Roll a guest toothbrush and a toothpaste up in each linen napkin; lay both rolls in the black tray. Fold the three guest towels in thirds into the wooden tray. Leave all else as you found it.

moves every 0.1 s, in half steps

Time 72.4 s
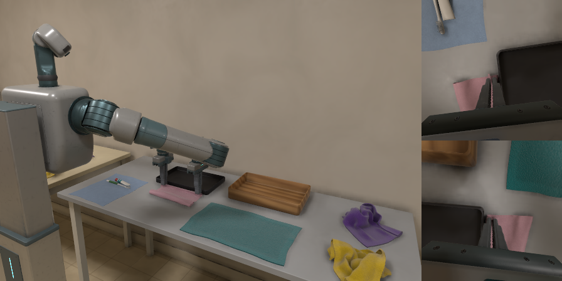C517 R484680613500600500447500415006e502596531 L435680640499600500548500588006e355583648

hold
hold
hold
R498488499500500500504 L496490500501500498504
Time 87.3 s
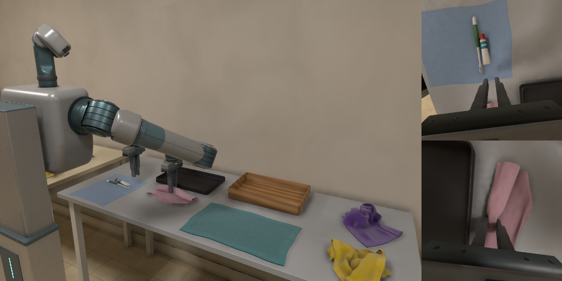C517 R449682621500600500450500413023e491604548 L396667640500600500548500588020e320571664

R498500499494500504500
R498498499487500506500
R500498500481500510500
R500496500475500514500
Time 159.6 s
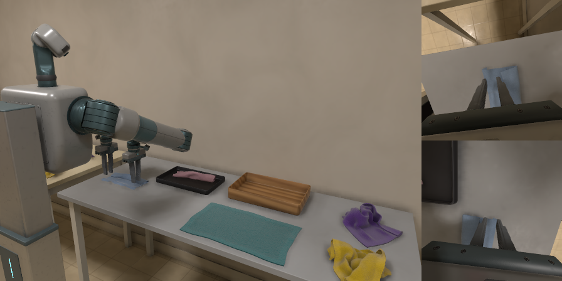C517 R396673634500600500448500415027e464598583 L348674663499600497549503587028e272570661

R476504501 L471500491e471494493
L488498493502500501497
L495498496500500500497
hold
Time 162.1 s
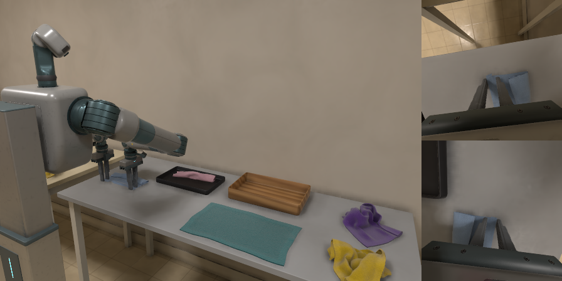C517 R393684635500600500449500414027e459604583 L345684662500600500550500587025e270575660

hold
hold
R502500501 L501502498
R503502503500500500494 L502504501500500500494
R505502504 L503504503
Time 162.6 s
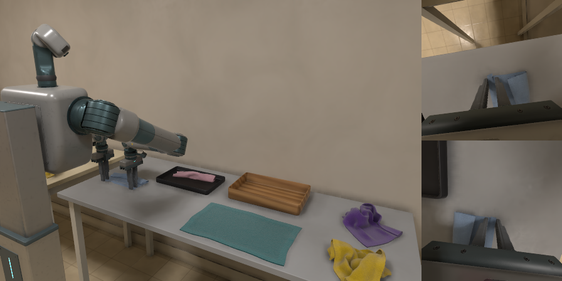C517 R393684635500600500449500414021e459604583 L345684662500600500550500587019e270575660

R505502504500500500493 L503504503500500500496
R505502504 L503504503
R505502504500500500497 L503504503499500502496
R505502504 L503504503
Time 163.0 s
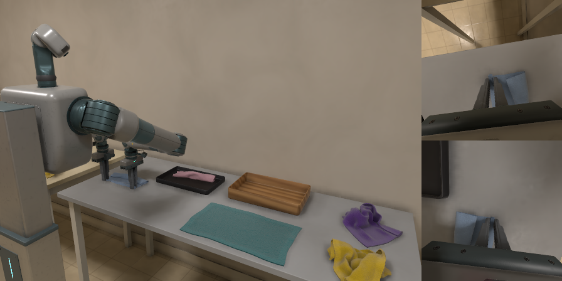C517 R393684636500600500449500414013e459604583 L345684663500600500550500587012e271575660

R505502504502500501496 L503504503500500500496
R505502504 L502504505
R505500504500500500497 L500504504502500501497
R505500504500500500500 L500504504
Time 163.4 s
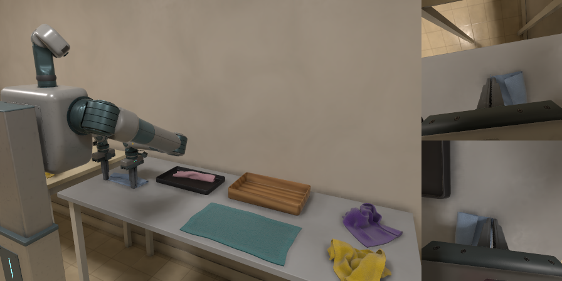C517 R393684637500600500449500414007e459604583 L346684663500600500550500587002e271575660

L501504503502500501505
hold
hold
L498504499500500500497
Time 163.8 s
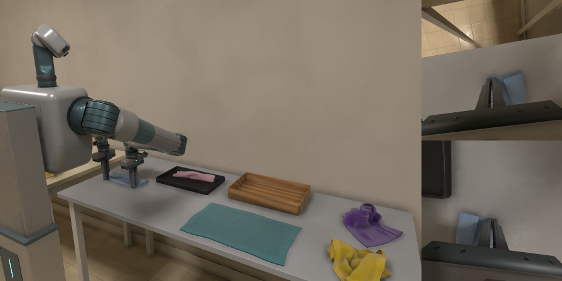C517 R394684637500600500449500414007e459603584 L346684664500600500550500587005e272575660

hold
hold
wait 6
R504496500 L498498499499500502500
R504488501 L500490500
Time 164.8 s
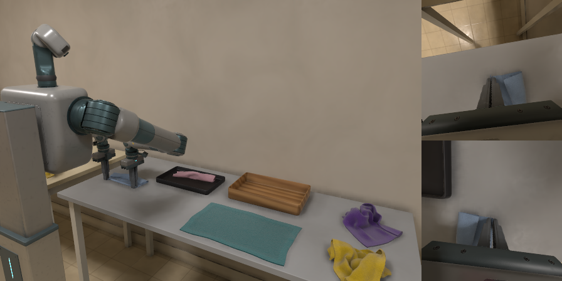C517 R394684637500600500449500414007e459603584 L346684664500600500550500587002e271575660

R506478502497500501500 L501480503497500501500
R505466504 L503468503497500503500
R505462504495500502500 L504462506
R507462505495500502500 L506460507497500503500e512476507
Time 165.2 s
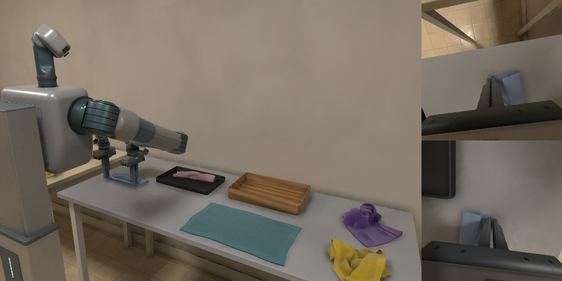C517 R394680638499600499449499414007e459601584 L346680665499600498550502587002e271573661

R507466509495500502500 L507464509494500504500
R509468514494500504500 L509468514494500504500
R512470518494500504500 L512470518492500503500
R517472522492500503500 L515470523492500503500
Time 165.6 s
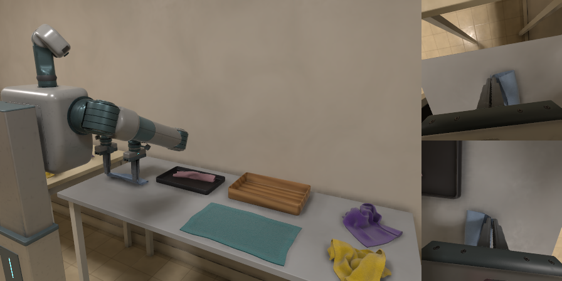C517 R396675640497600495449495414007e460598586 L347675667497600495550506587002e273570662

R518474524492500503500 L518472526492500503500
R521474530491500505500 L519474529491500505500
R521480530491500505500 L521480530491500505500
R521484530491500505500 L521484530491500505500
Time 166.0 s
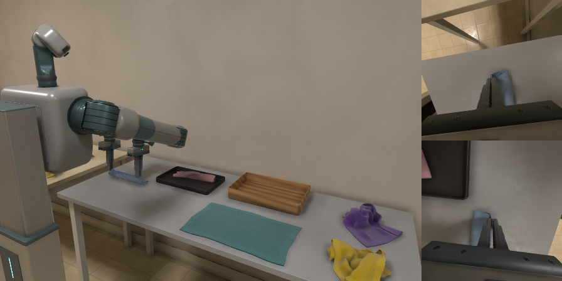C517 R399671645495599491449489415007e458595588 L350671672495599490550511586002e278568663

R519492527490500504500 L519492529491500505500
R519496527490500504500 L517496528491500507500
R519500527490500504500 L517500528491500507500
R519502527491500505500 L517502528491500507500
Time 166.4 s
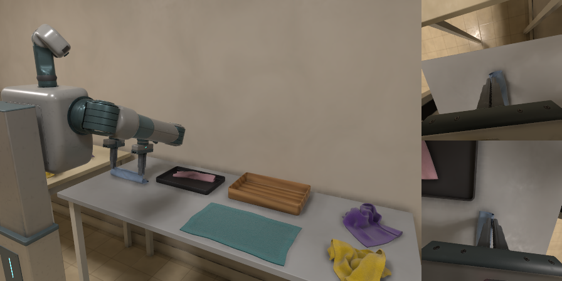C517 R402670650492598485449483415007e455593591 L353670677492598484549518585002e284569664

R519504527491500505500 L518504526491500507500
R519506527490500504500 L518506526489500506500
R516508524490500504500 L516508526489500506500
R515510523489500506500 L515510523489500506500
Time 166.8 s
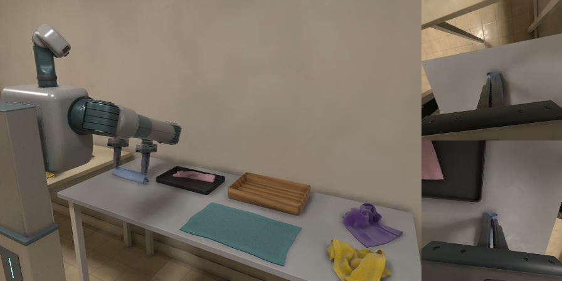C517 R404671655489597479450476417007e450593594 L356672682488597478548525584002e292571665

R513514520489500506500 L513514522489500506500
R512518518489500506500 L512518518489500506500
R511520515490500504500 L511520515491500507500
R509520510491500505500 L508518512491500505500
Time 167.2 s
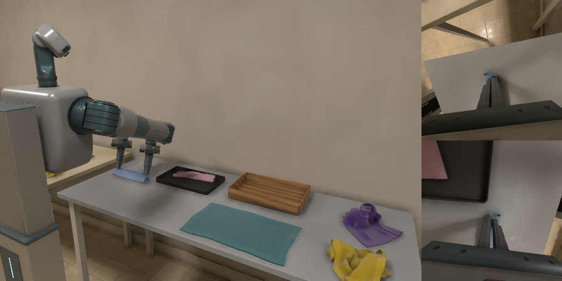C517 R406674659485595472451469419007e441593597 L358675686485595472547532582002e301575665

hold
R503506499497500501500
hold
R501498496
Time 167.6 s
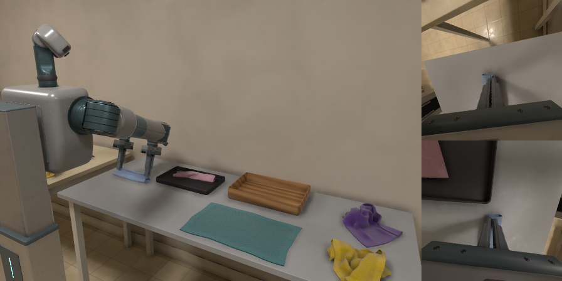C517 R407676660484594470452466420007e437593599 L359676687484594469547535581002e304577664

L501498498
hold
hold
hold
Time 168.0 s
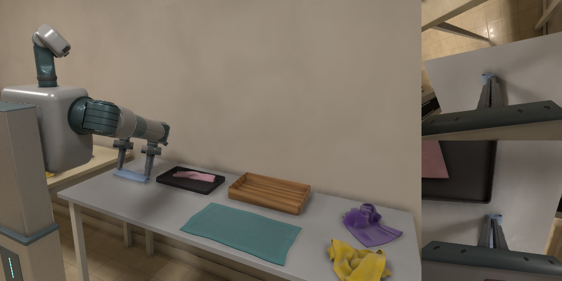C517 R407676660484594470452466420007e436593599 L359676687484594469547535581002e304577664

hold
R500496494
hold
hold
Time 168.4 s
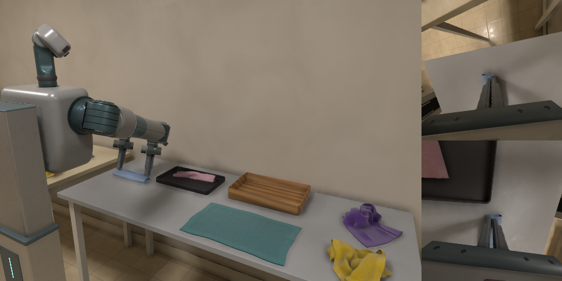C517 R407676660484594470451466420007e437593599 L359676687484594469547534581002e304577664

hold
R504498500503500499500 L501498503503500499500
R507498505505500498500 L504498506505500498500
R511500511508500497500 L507498514508500497500
R513500516510500496500 L512498520510500496500
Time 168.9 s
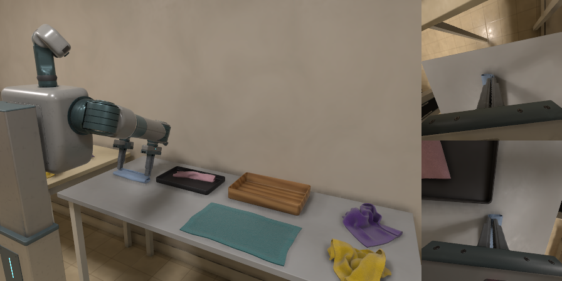C517 R408676661485595472451468419007e437593599 L359677688485595471547532582002e304577664

R514500519511500494500 L513500522513500494500
R513502520514500493500 L513502522514500493500
R513508520516500491500 L511510521516500491500
R512514518519500490500 L510516519518500492500
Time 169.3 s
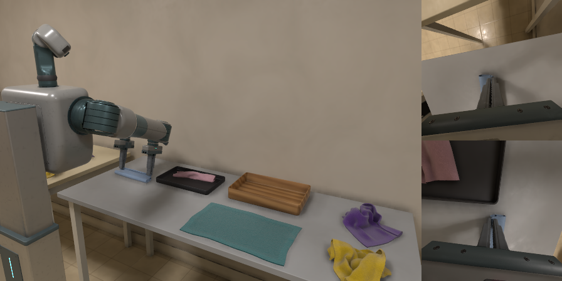C517 R410677665488597478450475417007e439592598 L361677692489597478548525584002e303576664

R511518515517500490500 L511518515518500492500
R509518510516500491500 L510518513516500491500
R505512504
R504506501 Le504500500
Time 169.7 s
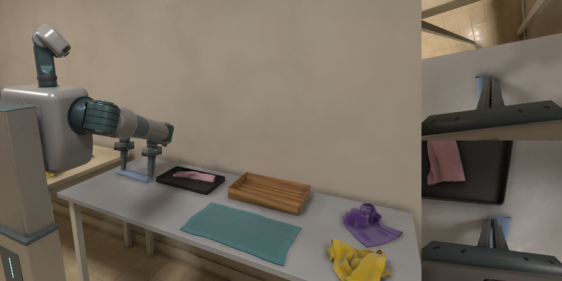C517 R411680667493599487449485415007e442593597 L363680694493599487549515586002e301577664

hold
L501498498
hold
hold
hold
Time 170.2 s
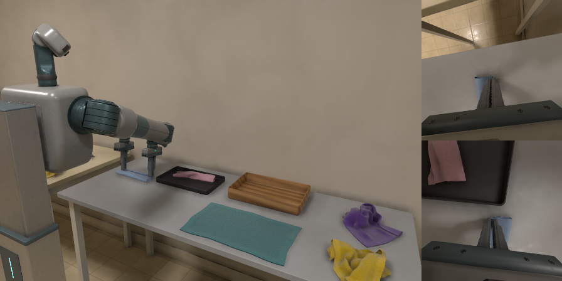C517 R411680668493599488449486415007e442593597 L363681695494599487549514586002e301576664

hold
L497498497
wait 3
R501498496500500500505 L500496500502500501510
R503496499500500500511 L502496501502500501511
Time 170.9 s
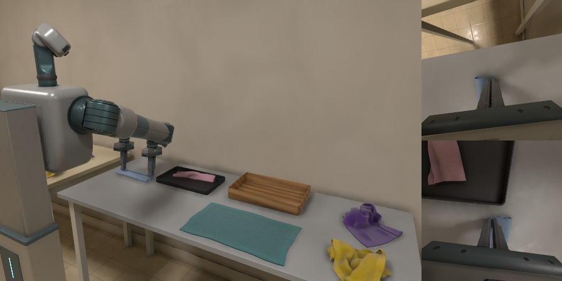C517 R411680668493599488449486415012e442593597 L363681695494599487549514586008e300576664

R504496500 L502494501
R503490503 L503490503500500500504
R505474504 L499476508
R504456506500500500504 L493460512
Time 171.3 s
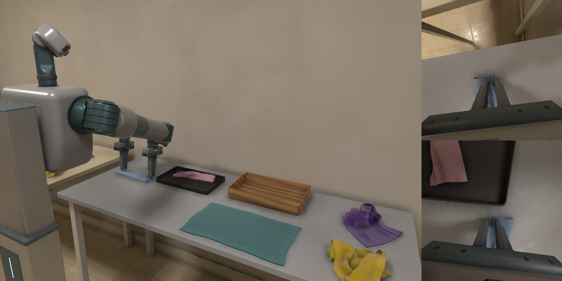C517 R412679668493599488449486415018e441593597 L363680696493599488549514586017e301576664

R504442506 L484444518
R501440503500500500508 L476438518500500500505
R491456501503500499500 L464444516
R476474501505498498507 L450458512503500499500
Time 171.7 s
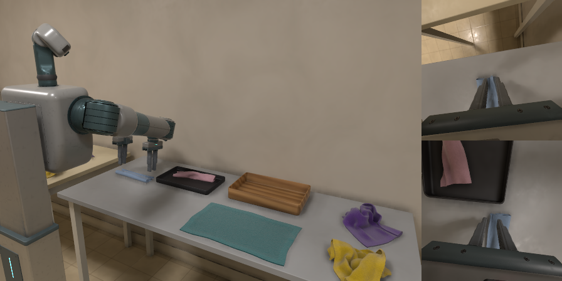C517 R412671670493599488449486415030e444588598 L359671699494599488549514586022e297571665

R452492502506498496500 L433470506505500498500
R429498506508498497508 L421476499509500495503
R410500510510498496500e449512514 L410480493511500494500
R401500510513496494507 L406482489513500494500
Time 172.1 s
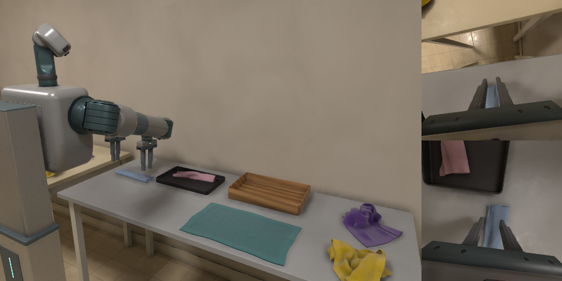C517 R403670671496600492450491414045e440588599 L348667700496600492549509587025e283567664

R400500508513496494500 L408484487513500494500
R406498508511496494508 L417486487510500496504
R424500507510498496500 L434490487509500495500e429488478
R444500506508498497500 L454492491
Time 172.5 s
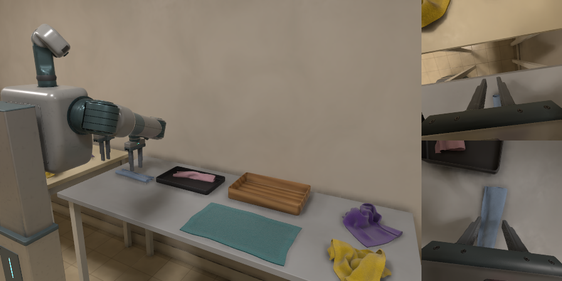C517 R387671673499600498451498413060e431589601 L334665698499600498550502587029e266564660

R469498503 L473494492
R486498499
hold
hold
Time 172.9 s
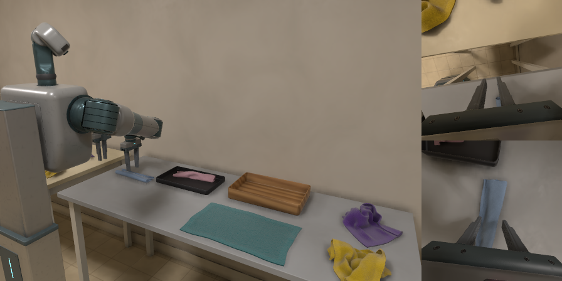C517 R383671673500600500452500412060e428589602 L330665697500600499550501587029e262563659

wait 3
L501496498
hold
R501498498
hold
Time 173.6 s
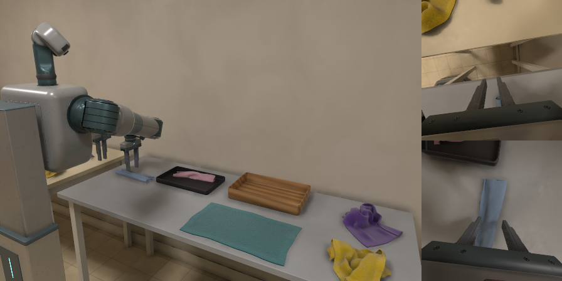C517 R383671673500600500452500412060e428589602 L330665697500600499549501587029e262563659

hold
hold
R501516496500504500500
R501534498500510500500
R501544498
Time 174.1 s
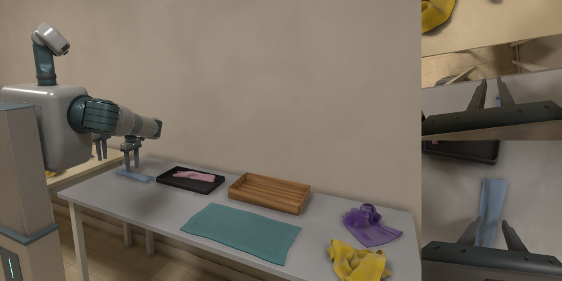C517 R383673674500600500450500413060e427590602 L330665697500600499549501587029e262563659

R501540498
R501534496
R501528496
R501524496
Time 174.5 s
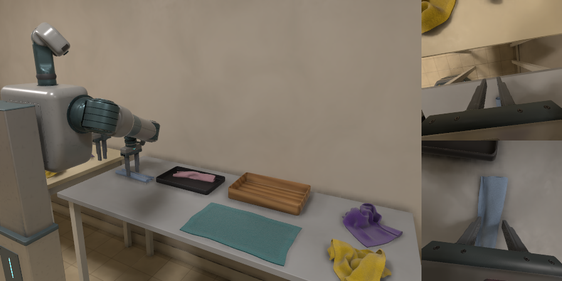C517 R383679674500600500448500415060e424593601 L330665697500600499549501587029e262563659

R501518496
R501512496
R501508498
hold
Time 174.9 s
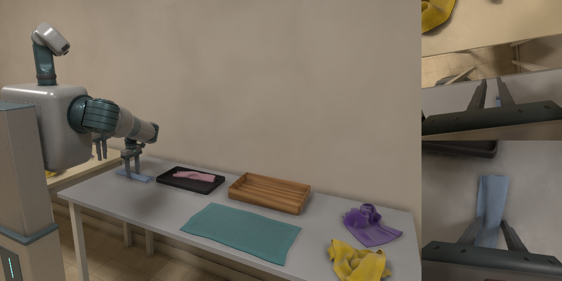C517 R383682674500600500448500415060e423594601 L330665697500600499550501587029e262563659

hold
hold
hold
R500498496502500501497
hold
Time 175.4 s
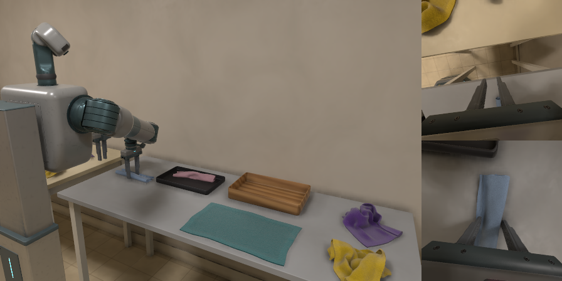C517 R383683674500600500448500415057e423594601 L330665697500600499550501587029e262563659

hold
R501496496500500500497
hold
R501496496500500500497
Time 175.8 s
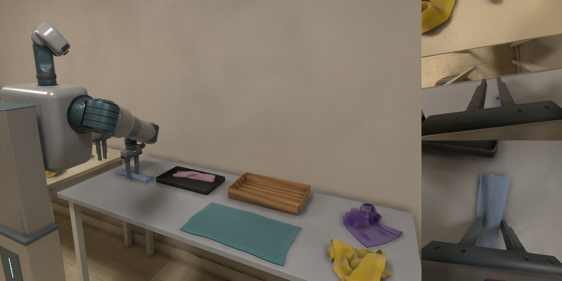C517 R383683674500600500448500415051e424595601 L330665697500600499550501587029e262563659

hold
R501498496500500500497
hold
R501498496500500500497
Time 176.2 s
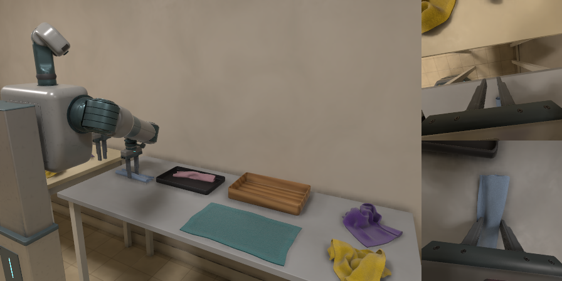C517 R383683674500600500448500415045e424595601 L330665697500600499550501587029e262563659

hold
R499498497500500500497
hold
R499496497500500500497
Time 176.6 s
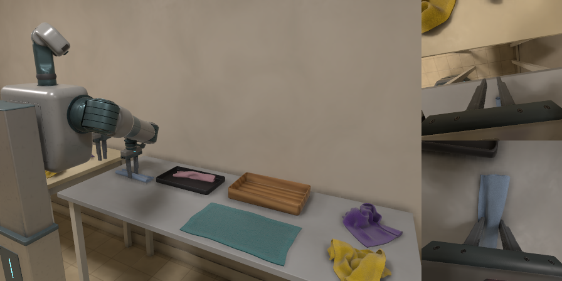C517 R383683674500600500448500415039e423595601 L330665697500600499550501587029e262563659

R501496496
R501496496500500500497
hold
R501498496500500500497
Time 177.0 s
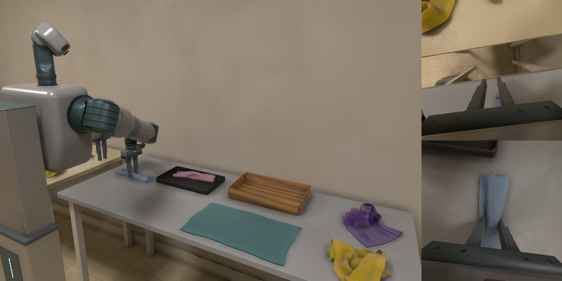C517 R383683674500600500448500415034e423594601 L330665697500600499549501587029e262563659

hold
R501498496502500501497
hold
R501498496500500500497
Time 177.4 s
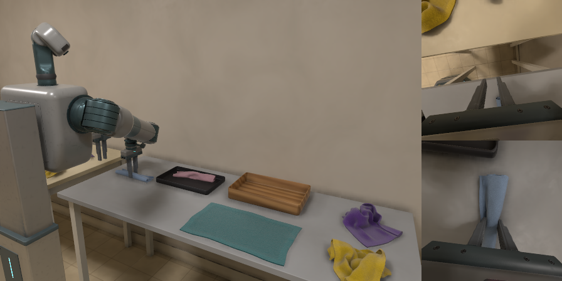C517 R383683674500600500448500415031e424595601 L330665697500600499550501587029e262563659

R501498496500500500497
R500498496500500500497
hold
R501498496500500500497
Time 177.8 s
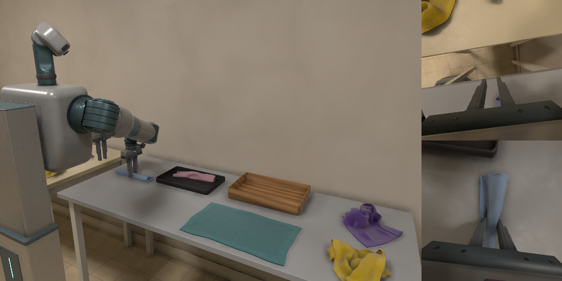C517 R383683674500600500448500415027e424595601 L330665697500600499549501587029e262563659

hold
R501498498500500500497
hold
R499498497500500500497
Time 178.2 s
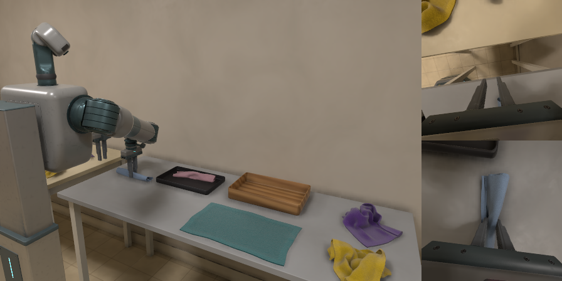C517 R383683674500600500448500415023e423594601 L330665697500600499550501587029e262563659

hold
R500498496500500500497
hold
R501496496
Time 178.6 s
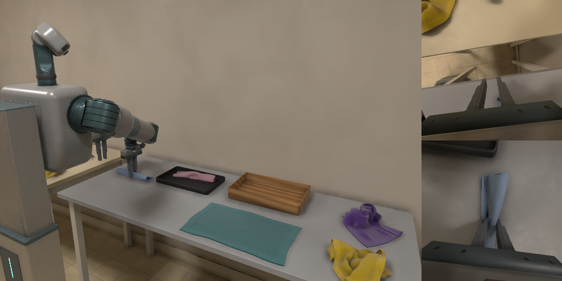C517 R383683674500600500448500415023e423594601 L330665697500600499550501587029e262563659

R501484496
R500468494
R498446493
R501432492
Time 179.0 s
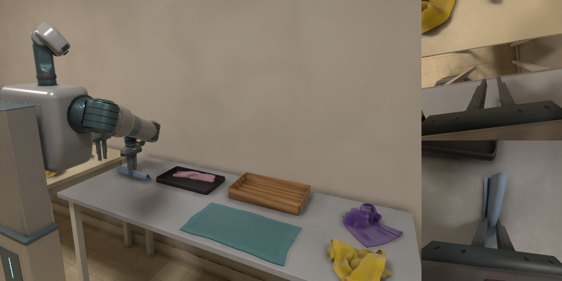C517 R383678673500600500448500415023e425593601 L330665698500600499550501587029e262563659

R514428486 L507498492
R531430480 L515498489
R550440470 L528498483
R568450464500500500500 L539496479
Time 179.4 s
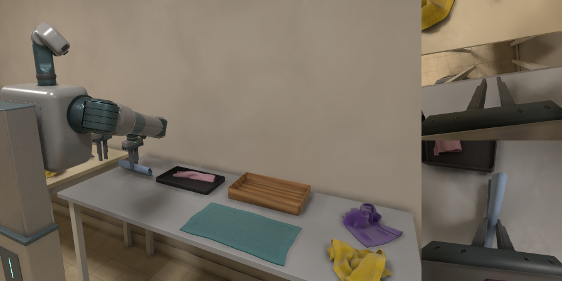C517 R388667671500600500448500415023e434588601 L333665696500600499549501587029e263563659

R573468462 L544496475502502501500
R575482463 L546494471
R573492462 L547494467502506501500
R576496461500498500500 L549490463500508500500
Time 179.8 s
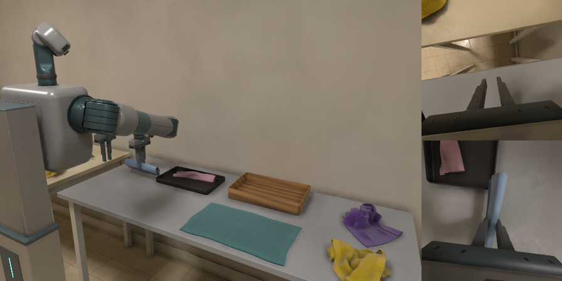C517 R400664665500600500448500415023e448586597 L340664692499600500551500586029e267564660

R576496459 L553488459500512500500
R581498459 L554486455500514500500
R581498459500498500500 L558486452500516500500
R583498460498496499500 L559484448500518500500e545496511
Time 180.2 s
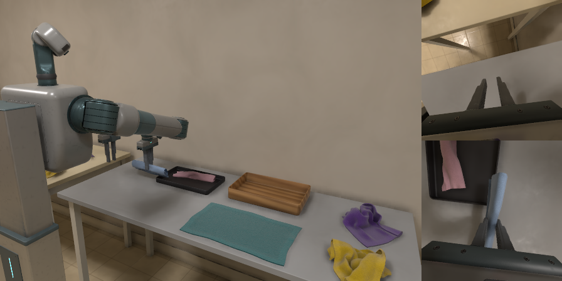C517 R412664659500600501449501414023e460586590 L349663685499600500558500582029e273564662

R583498460e560504457 L559482448500518500500e545492511
R582496461500496500500 L560482446500522500500e545490511
R582498461499496502500 L558484446500522500500
R582498461 L558482446500524500500
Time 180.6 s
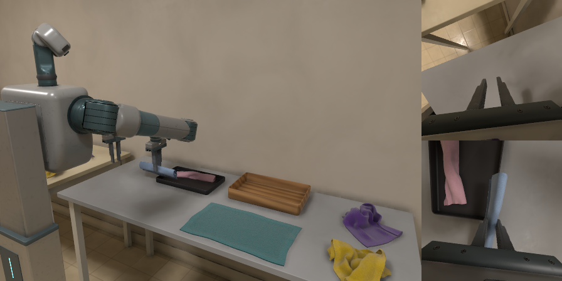C517 R426664653500600500451500413023e471586583 L359660677499600500567500574029e279562664

R579498463500496500500 L555484447500524500500
R579498464 L553484448500526500500
R576498466 L550486451498526499500
R575498467498498499500 L549488453498526499500
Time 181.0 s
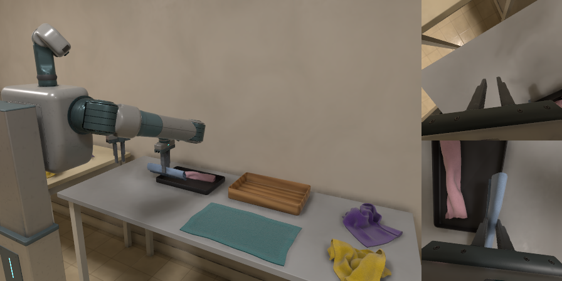C517 R438664648500600501452501412023e480586575 L367658669499600500577500564029e286562665

R570498470 L543490457500526500500
R567498473 L540492460500526500500
R569504478 L534494464500530500500
R569512482 L531496465500532500500
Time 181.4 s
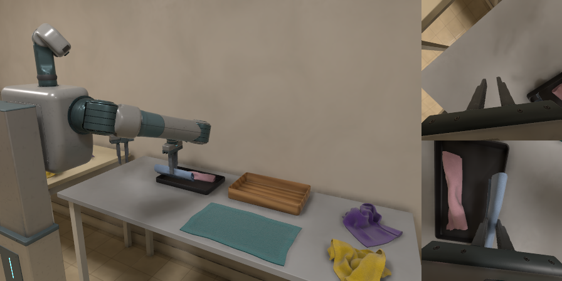C517 R449665644500600500453500412023e486585569 L374657663499600500586500552029e293561666

R570524487 L528498466500536500500e538494502
R568530490 L527498470500536500500e536496501
R559530493 L523498475500532500500
R545526496 L516498481500526500500
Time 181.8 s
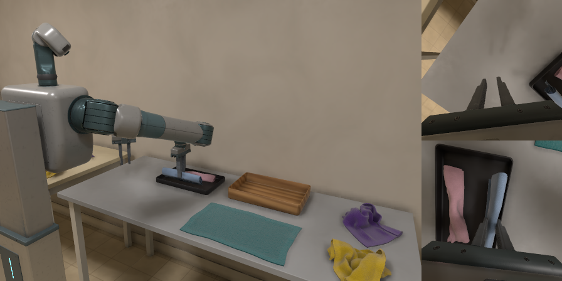C517 R460670643500600500453499412023e489586565 L378657659499600500594500534029e298561666

R527516498
hold
L500498496
hold
hold
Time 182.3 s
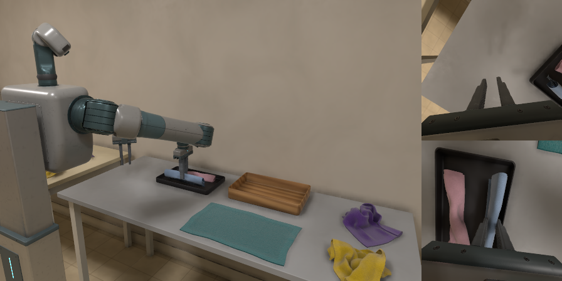C517 R462671643500600500453500412023e489586564 L379657658499600500595500530029e299561666

hold
hold
hold
R498498499
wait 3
R500502500
R501506503497500501500
R504514506494500504500
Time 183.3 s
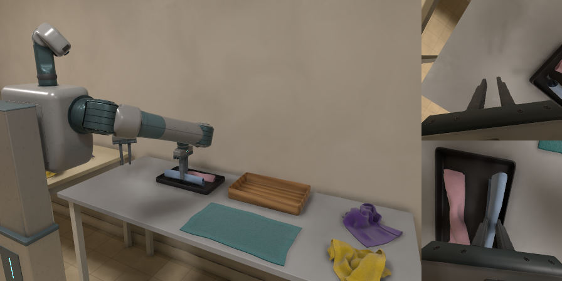C517 R462672643500600499453499412023e488587564 L379657658499600500595500530029e299561666

R504520510491500505500
R506524513491500507500
R507524516490500504500
R509522514490500504500
